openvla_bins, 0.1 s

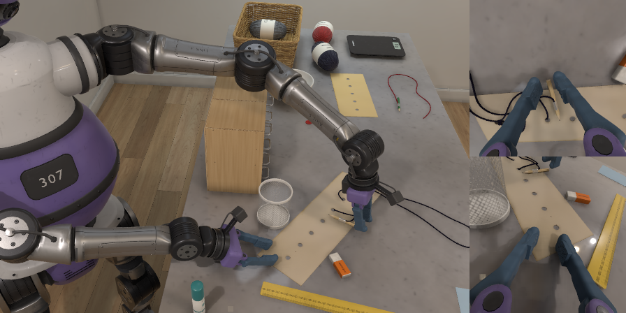R 76 219 999, 86 23 46, 22 64 -74, 28. L 310 155 1048, 17 81 56, -54 55 -64, 19. Camera 836, 1 -76 -65

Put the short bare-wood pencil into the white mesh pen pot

128 128 128 128 128 128 68 128 132 131 128 128 128 48
